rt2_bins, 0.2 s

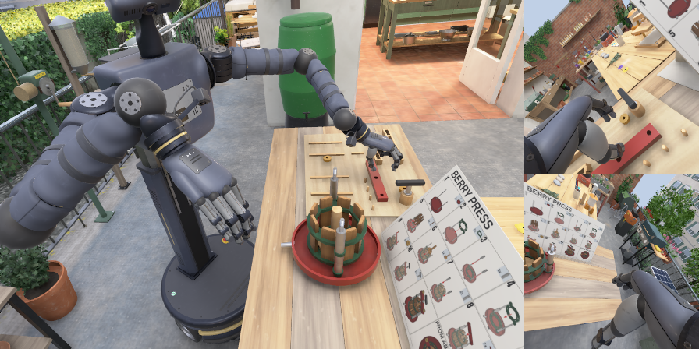R 538 -289 386, 0 0 -100, 100 0 0, 96, tips 15 -12 123, 21 106 124, 4 106 125, -13 107 122, -28 104 102. L 642 358 112, 18 9 -98, -91 -36 -20, 47, tips 15 -16 124, 24 -78 125, 7 -78 125, -10 -40 66, -21 -39 60. Base. Camera 842 -534 745, -51 62 -59, 81 58 -10

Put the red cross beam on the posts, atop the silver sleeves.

0 128 128 128 128 128 128 0 128 128 128 128 128 128 128 128 128 128 128 128 128 128 128 126 156 112 128 124 147 129 128 128 128 128 128 128 128 128 128 128 128 128 128 128 128 128 128 128
